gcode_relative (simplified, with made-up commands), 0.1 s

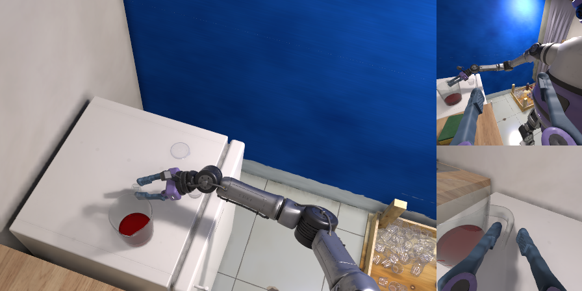R 670 -486 97, 89 30 -34, 29 -95 -7, 30. L 430 51 352, -43 -90 -7, -87 40 29, 100. Camera 299 10 1271, 15 -51 -84, -94 -33 3

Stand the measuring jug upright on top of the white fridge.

T1 G91 G1 X1.3 Y0.8 Z-1.5
